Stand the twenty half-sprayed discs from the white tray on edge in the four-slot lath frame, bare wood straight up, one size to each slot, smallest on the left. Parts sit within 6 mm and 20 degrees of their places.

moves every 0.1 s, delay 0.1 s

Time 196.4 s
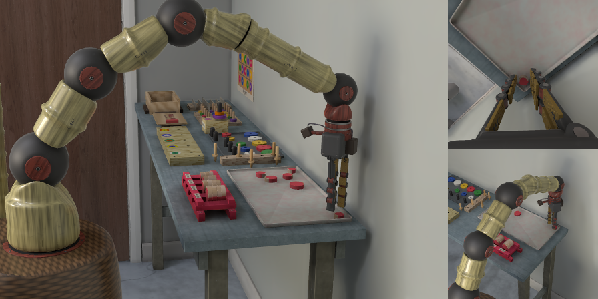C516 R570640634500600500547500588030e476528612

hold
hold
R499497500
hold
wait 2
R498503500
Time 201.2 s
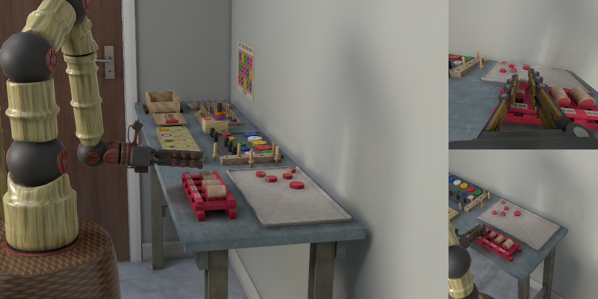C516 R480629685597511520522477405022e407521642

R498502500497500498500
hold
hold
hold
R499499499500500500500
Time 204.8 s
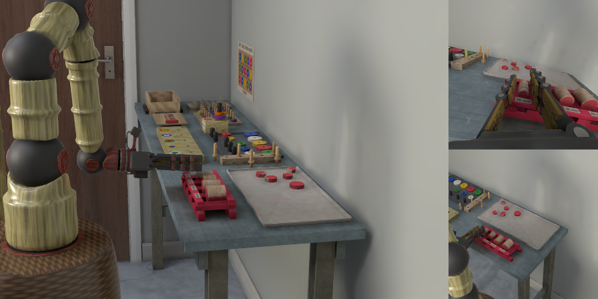C516 R481631687597511521523477406030e408524646

R534487512541508524505
R536492513547512527500
R534495513548516528500
R530497511547520527500
R528499511545523527500
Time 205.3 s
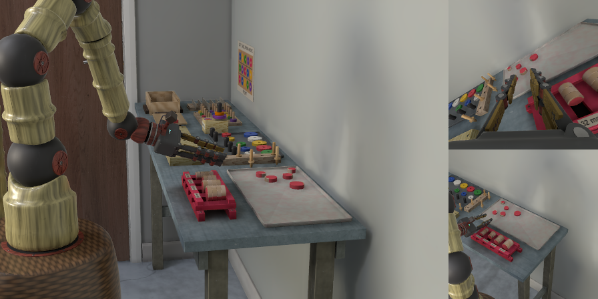C516 R498626693591536519497552415032e412513629

R526500510544526526500
R526500509543529525500
R525501509541532524500
R524501508539535523500
R522501508537537521500
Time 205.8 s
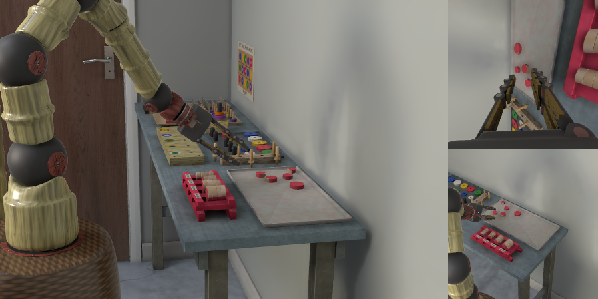C516 R511627698577562513439578488035e417511625

R521501507536539520500
R520502507534540519500
R520502507532542518500
R520502507530544517500
R519502506528546517500
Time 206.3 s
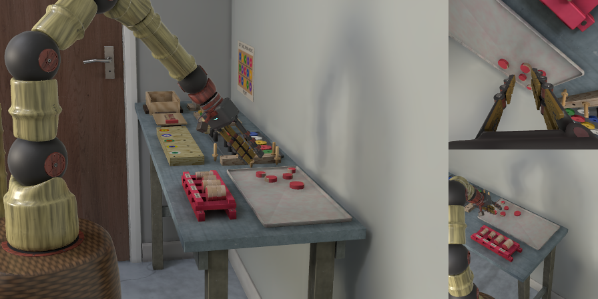C516 R523629703560580507442537573035e427512630

R519503506527548516500
R518504506525549515500
R518504506523550514500
R518503505521551514500
R517503505519552513500
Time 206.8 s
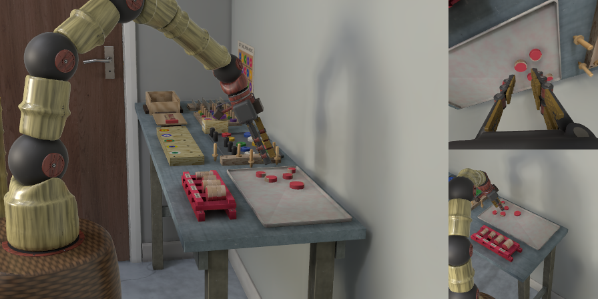C516 R533631707539592501520490597035e440517637

R517504505517552513500
R516505505514553512500
R517505505512554512500
R516505505510554511500
R517505504508554510500
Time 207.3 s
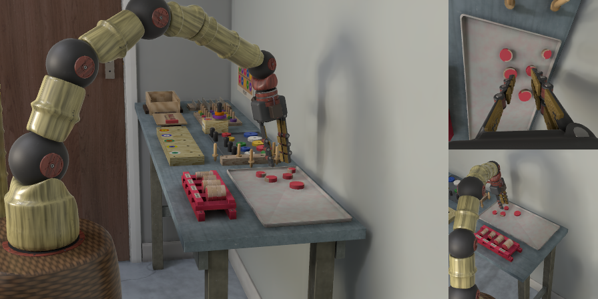C516 R542635710517599499592484535035e454527644

R515506504506550509500
R513507503504545509500
R509507502503535507500
R506506501501525504500
R502503500501513502500
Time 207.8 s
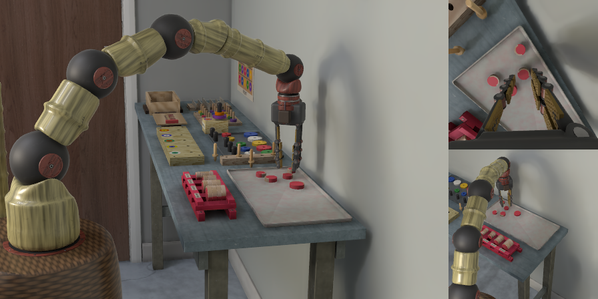C516 R549639712501600499591499459035e467540649

hold
hold
hold
R500504499
R500509499
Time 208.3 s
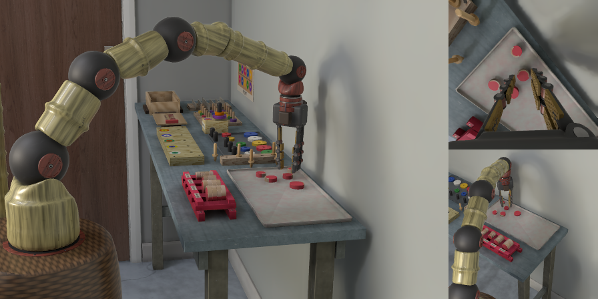C516 R549640713500600500588500453035e469541649

R499512498
R499509499
R496505500
R494500502
R491498503
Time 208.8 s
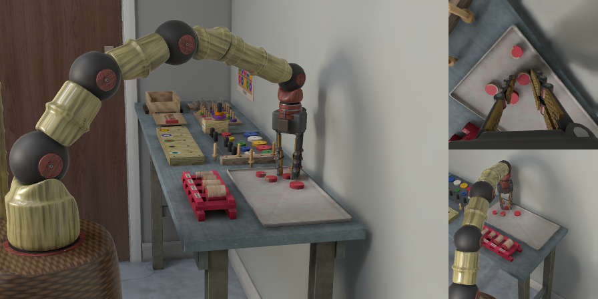C516 R548645713500600500588500453035e470543650

R490497504
R490498503
R493499502499501500500
R497499502500503500500
R502498502500506500500
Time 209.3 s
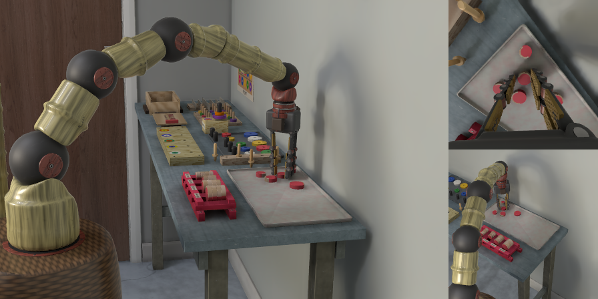C516 R544645715500600499588499452035e467542651

R505498503500509500500
R505498504500511500500
R504498505500510500500
R503498503500508500500
R501499500500505500500
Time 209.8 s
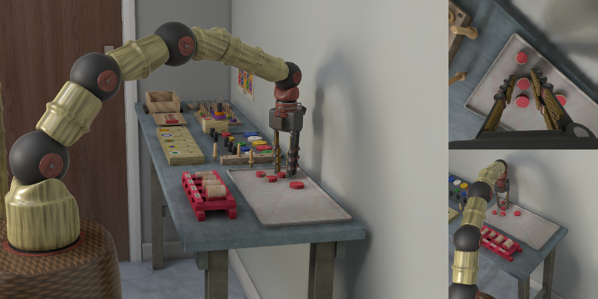C516 R547645718500600499579499439035e469544652

hold
hold
hold
R500498499501501500500
R501498498501502500500
R501499498
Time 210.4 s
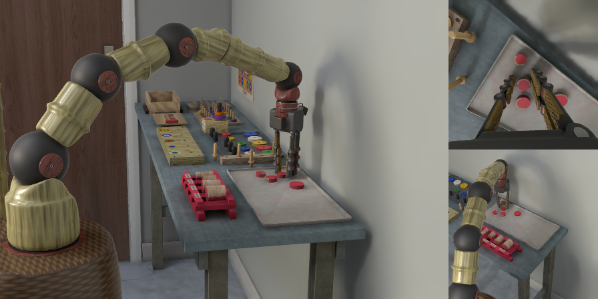C516 R547645718500600499577500436035e469545653

R500499498500501500492
R499499499
hold
hold
hold
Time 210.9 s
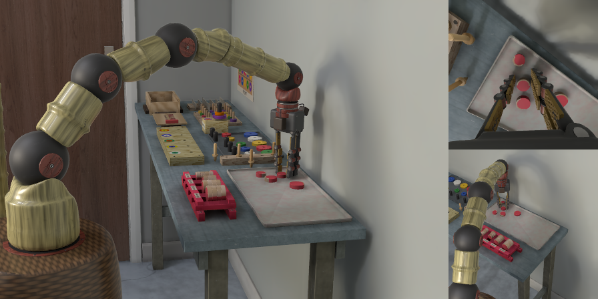C516 R547645718500600500576500435035e469545653

hold
R499498499500500500490
R499498499500500500490
R500498499500500500490
R500498498
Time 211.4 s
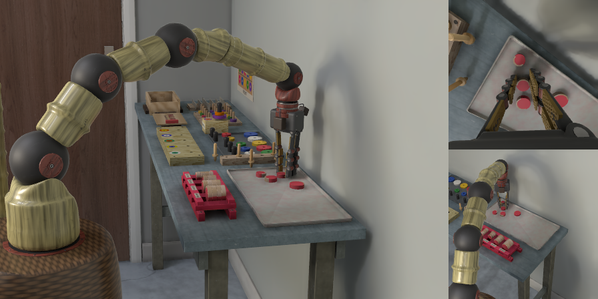C516 R547645718500600499576500435028e469545653

hold
hold
hold
R499492499
R499486499500498499500
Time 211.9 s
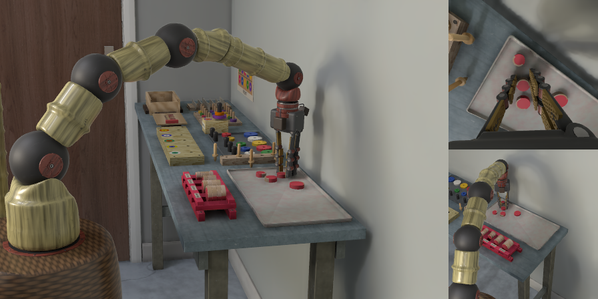C516 R547645718500600499576500435028e470545653

R496483497500489497500
R492485494500477495500
R488487491498462493500
R486488490497452491500
R485489489494447489500
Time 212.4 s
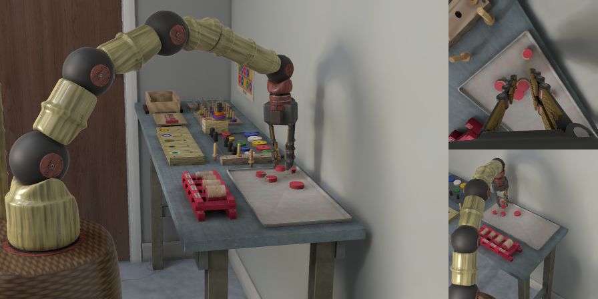C516 R544638716508600500595492469028e464538650

R484490489493446489500
R483491489490445489500
R484492488488446488500
R484493488486446487500
R483492487484447487500
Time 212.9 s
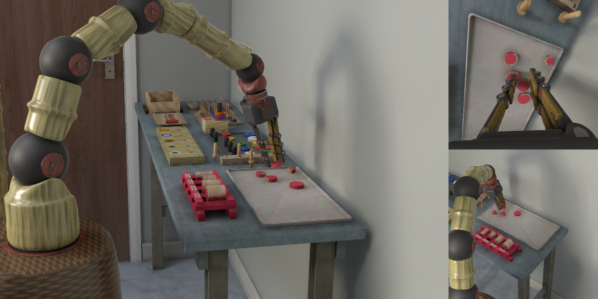C516 R536635711529596502576476561028e450524643

R482492487482448487500
R482492487480449486500
R482493487478450486500
R482493487476451485500
R481493486474453484500
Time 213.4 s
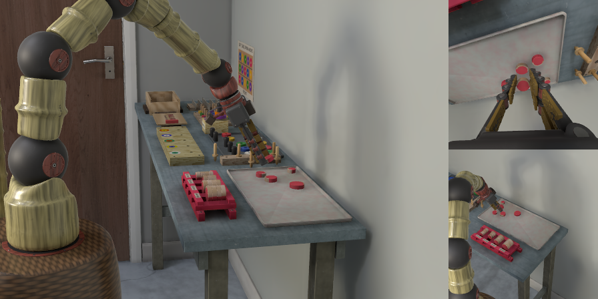C516 R527632705548587506491498600028e436515635

R481494486472454483500
R481494486470456483500
R481494486469458482500
R480493485467459481500
R479494485465461480500
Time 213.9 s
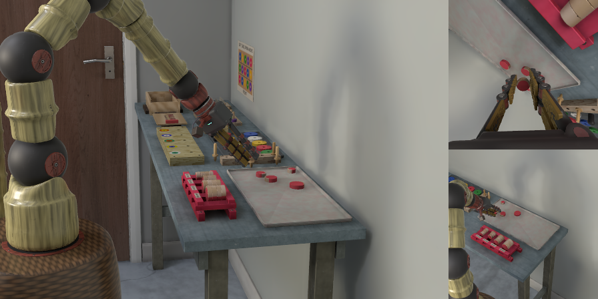C516 R517629698567573511433553552028e424511627

R479494485463463479500
R479494485462465478500
R478494484460467478500
R476494482459469477500
R475495482457472475500
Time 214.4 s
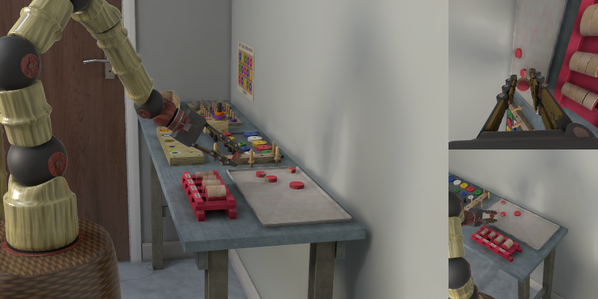C516 R506627690583554516455581462028e414511620

R474495481456475474500
R473496480455479474500
R471496479454482474500
R468497477453486473500
R467498476454489473500
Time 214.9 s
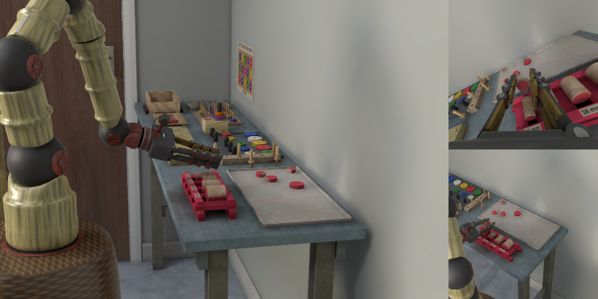C516 R492625681594528521512531406028e410512622

R470502477460493476500
R475507480469497481500
R485511487482499489500
R495512494
R501508498
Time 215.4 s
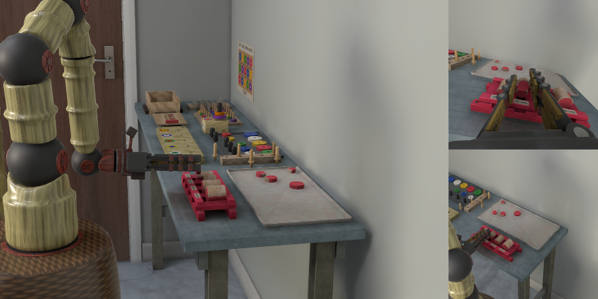C516 R479628673597508521523472407028e408520637

hold
hold
R499498498
R499499498
R501503499499500499500
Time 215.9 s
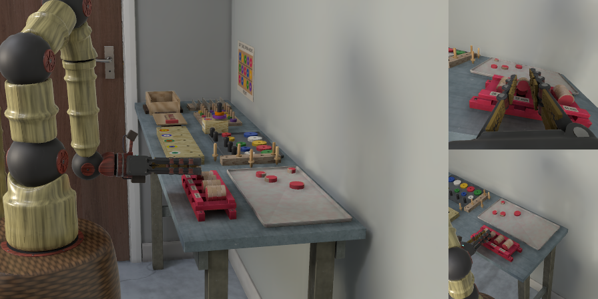C516 R480630672597508521522473406028e409522639

R502507499
R502510499
R501509499
R500508499
R501505499
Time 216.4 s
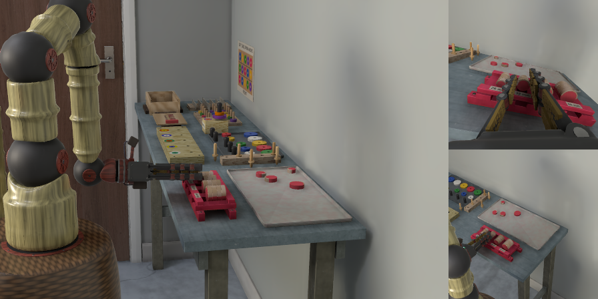C516 R481635672598507521522472407028e410526643

R501502499
R502500499500500499510
R501499499500500499507
hold
hold
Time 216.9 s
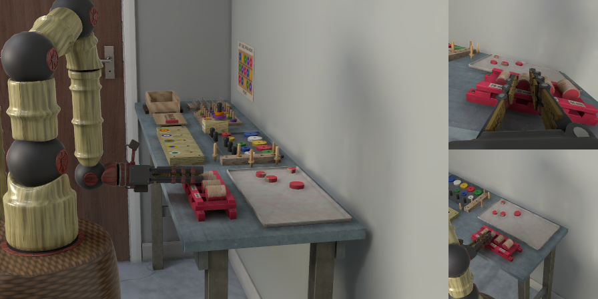C516 R481636673598506521522471407029e411528646

hold
hold
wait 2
R500493499
R500486499501501501500
R504478501508501504500
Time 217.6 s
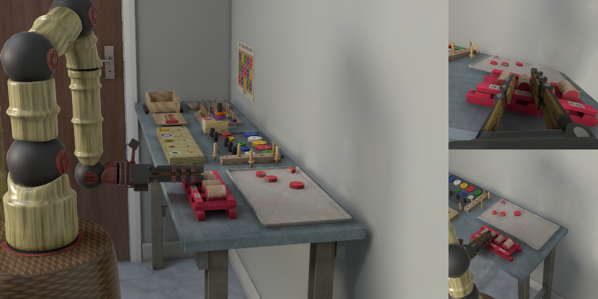C516 R481635673598507521522471407035e411527645

R509475504516501508500
R517477509530502516500
R523483513541505523506
R527489515546509527500
R527493516546513528500
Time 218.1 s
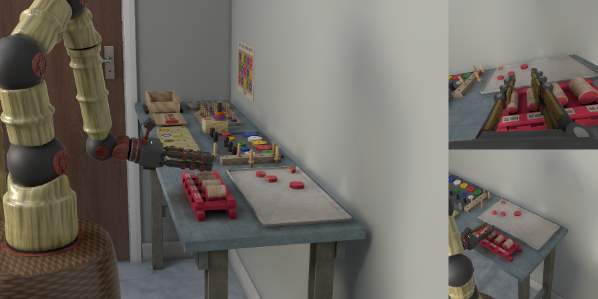C516 R489625677595522522517522404035e410515627

R525497516544517529500
R524498515543520529500
R524500514541524529500
R524501513539527529500
R523502514536530528500
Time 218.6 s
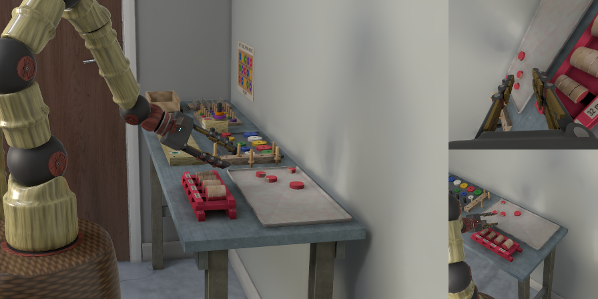C516 R502625685583553517462578450041e410509615

R522502514533532526500
R521503513530533524500
R520503511527533522500
R518504509524534521500
R518504509521536521500
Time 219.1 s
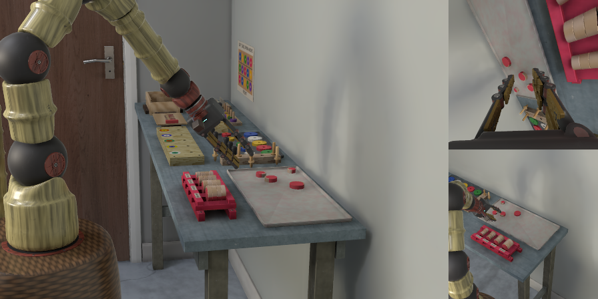C516 R514627693563577511423559526041e420506621

R518505510520539521500
R519506511519542521500
R520507511518545521500
R521508512516547520500
R520509512513549520500
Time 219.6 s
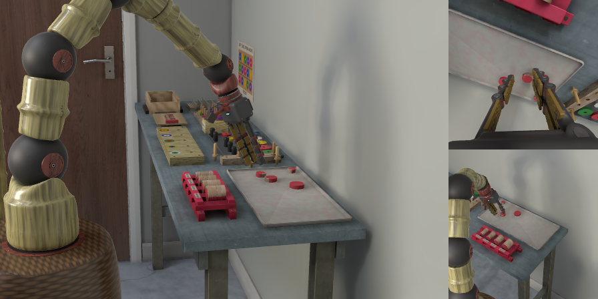C516 R524631699535594503455514588041e435509632

R519510511510549519500
R518510510508546517500
R516511508505541515500
R512510506503532512500
R509510503501522508500
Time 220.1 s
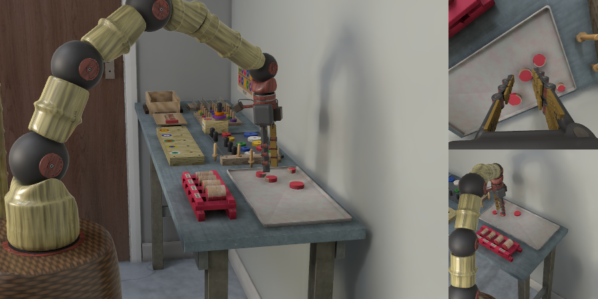C516 R534637705505600499532499595041e455523642

R504505501501511503500
hold
hold
R499498498500500500500
hold
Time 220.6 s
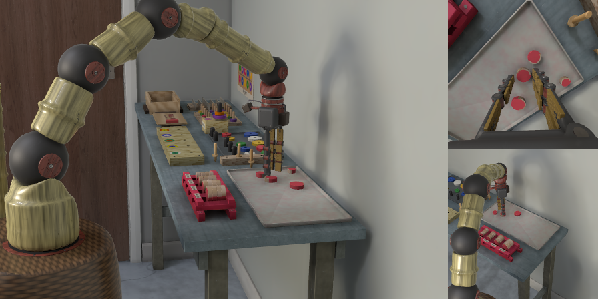C516 R535639705500600500545500589041e460527644

hold
R500503499
R500508499
R500511499
R500510499
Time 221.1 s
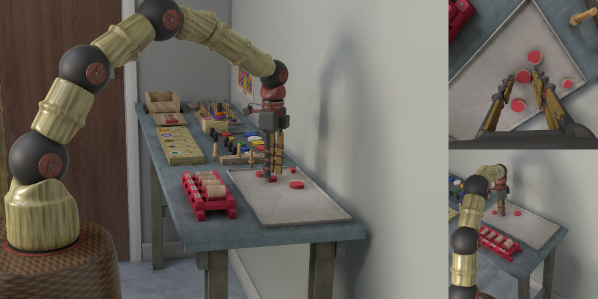C516 R536642705500600499545500589041e461528644

R498506497
R496502493
R495498490
R495497488
R495497489
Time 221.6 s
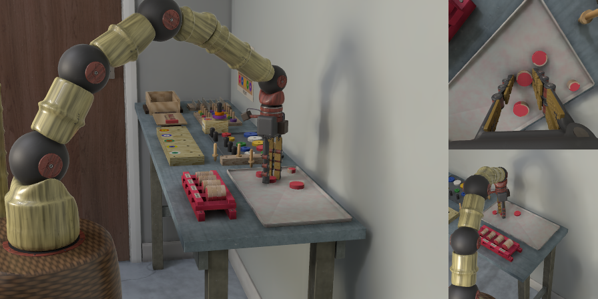C516 R534645703500600500545500589041e461528644

R496499492500499500500
R496498497500496500500
R496498501500492500500
R493498502500487500500
R491499501500484500500
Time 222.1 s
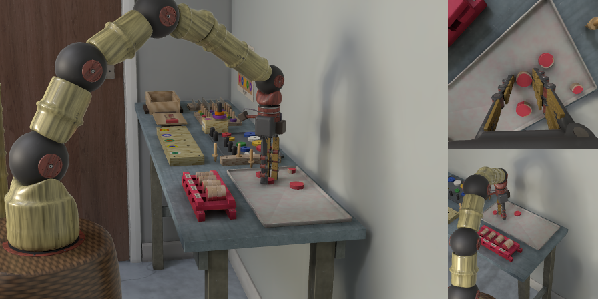C516 R533645701500600500538500592041e459526642

R491499500500486500500
R494498499500490500500
R497497499500494500500
R499498499
hold
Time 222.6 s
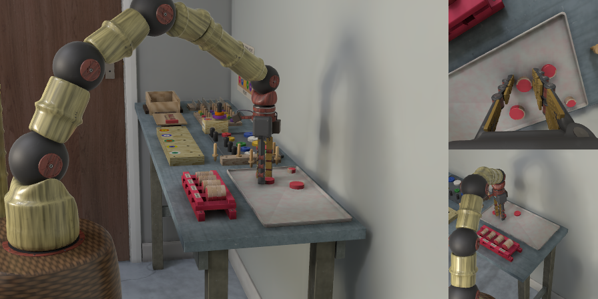C516 R529645702500600499520500598041e458525642

hold
R499498499500498500500
R499498500501497500500
hold
R500499499500499500492
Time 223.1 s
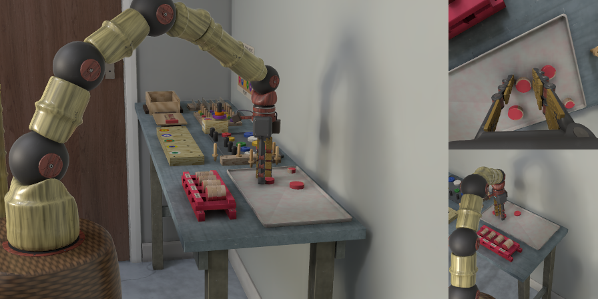C516 R529645702500600500517500598041e458525642

hold
hold
hold
hold
hold
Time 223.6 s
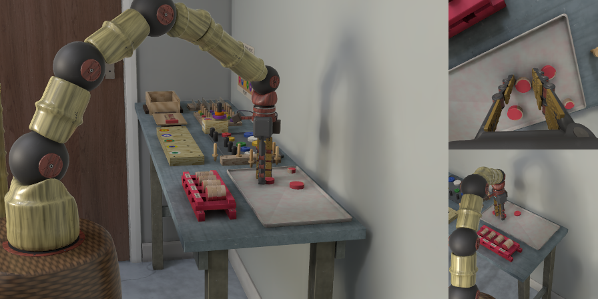C516 R530645702500600500517500599037e458525643

R499498499500500500494
hold
hold
R500498499501500500490
hold
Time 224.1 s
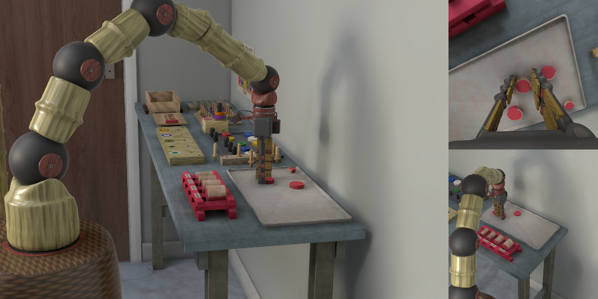C516 R529645702500600499517501599034e458525643

hold
hold
R499492498
R499485498500499499500
R496479496499490495500
R490479492497479491500
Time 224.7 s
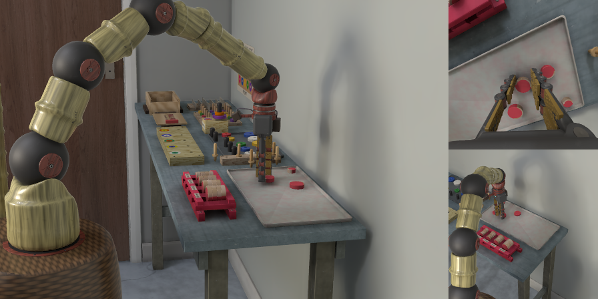C516 R530642702501600500516500599033e457524642

R484479487495465484500
R481480483492455479500
R478482481488450477500
R478484481485450477500
R479487481482452477500
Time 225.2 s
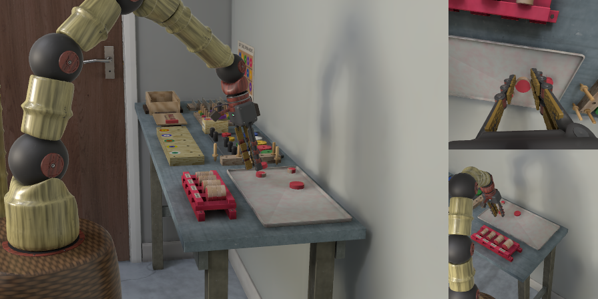C516 R522633696530595499457514589033e438511633

R480489481481456477500
R480490482479460478500
R480490482477462478500
R480491482474464477500
R479491480472465475500e477503482
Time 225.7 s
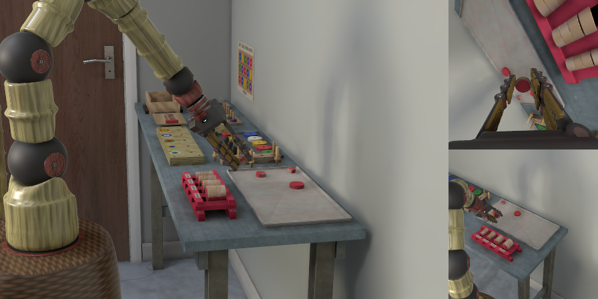C516 R511628687563577505424560525033e419505621

R477491478468466473500
R476491477463467472500
R475491476459470470500
R474492475456473469500
R473494473454478469500
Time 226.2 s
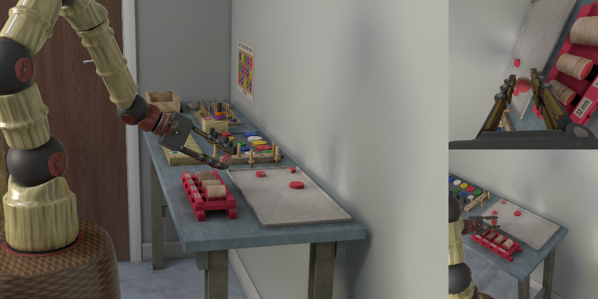C516 R499625676587547514468577445033e409508612

R472495472452483469500
R472496471450487469500
R472499472450491471500
R476506475457495476500
R481511480466498481500
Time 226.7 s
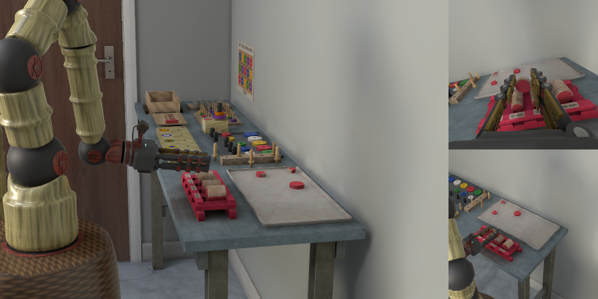C516 R484623663597512520519509402033e409514624

R490514487480500489500
R497513494
R500508497
hold
hold
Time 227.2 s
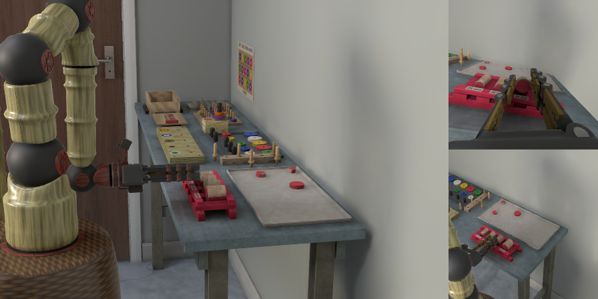C516 R479630658598501520520474405033e411524639

R500498499
hold
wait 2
R500499500
hold
hold
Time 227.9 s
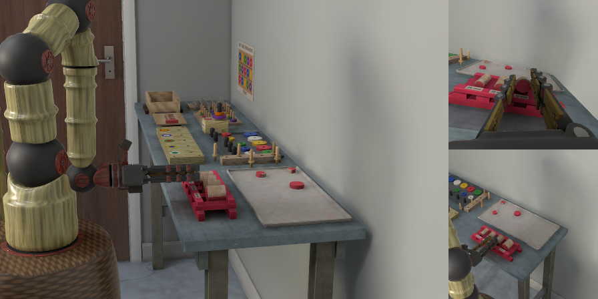C516 R479630658598501520520475405033e411524640

hold
R503501498
R506504499501500500500
R505508499
R501510499
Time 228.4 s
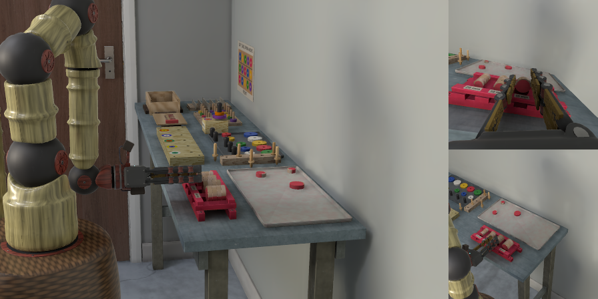C516 R481631658598501520519475405033e412526641

R499510498
R499508499
R500506498
R500502499500500500510
R500500499501500500507
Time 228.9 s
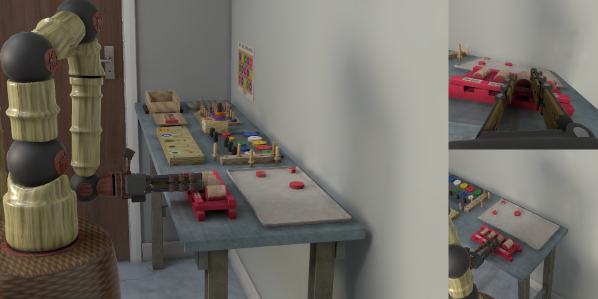C516 R481636658598501520519475405033e414531645

hold
hold
hold
hold
hold
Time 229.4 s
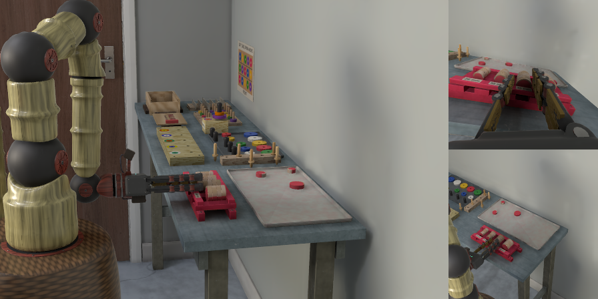C516 R481636658598501520519476405040e414531645

hold
hold
hold
R499498498
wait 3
R500493499
R501487500499500500500
R506482506497500503500
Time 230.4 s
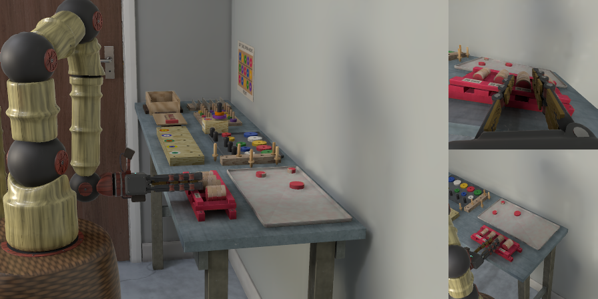C516 R481635658598501520519476405041e414530645

R514481515495500506500
R525484529492500512500
R534490540490500518494
R538495544490500523500
R537498543491500526500
